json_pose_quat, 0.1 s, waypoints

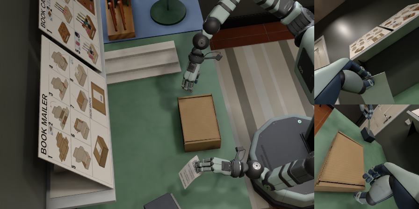R 557 -126 142, 0 2 -100, 67 74 1, 36, tips 13 15 104, 18 64 105, 3 63 105, -11 64 102. L 633 254 182, 83 -34 -43, -49 -9 -87, 0, tips 12 -34 103, 16 -42 105, 4 -44 105, -10 -45 101. Base. Camera 833 936 1653, -6 -55 -83, -98 21 -7
{"right": {"position": [0.557, -0.126, 0.142], "rotation": [0.005, -0.358, -0.934, -0.009], "gripper": 0.036, "thumb": [0.013, 0.015, 0.104], "index": [0.018, 0.064, 0.105], "middle": [0.003, 0.063, 0.105], "ring": [-0.011, 0.064, 0.102]}, "left": {"position": [0.633, 0.254, 0.182], "rotation": [0.234, -0.563, 0.632, -0.478], "gripper": 0.000, "thumb": [0.012, -0.034, 0.103], "index": [0.016, -0.042, 0.105], "middle": [0.004, -0.044, 0.105], "ring": [-0.010, -0.045, 0.101]}, "base": [0.000, 0.000, 0.000]}

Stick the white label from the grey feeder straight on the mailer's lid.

{"right": {"rotation": [0.002, -0.361, -0.933, -0.009], "index": [0.018, 0.063, 0.105]}, "left": {"position": [0.609, 0.188, 0.182], "rotation": [0.227, -0.554, 0.641, -0.481], "thumb": [0.015, -0.045, 0.099], "index": [0.017, -0.033, 0.102], "middle": [0.004, -0.040, 0.102]}}
